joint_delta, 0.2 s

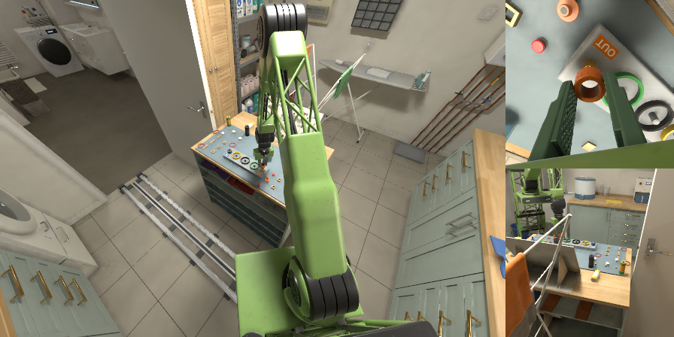R joints -2 51 123 1 7 -9, 721 24 931, 0 0 -100, -17 99 0, 31. Torso joints 842. Base. Head -8 50. Camera 17 184 1759, 64 -9 -77, -14 -99 0

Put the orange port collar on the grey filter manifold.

R500507499500494500470 B500500500 E501500
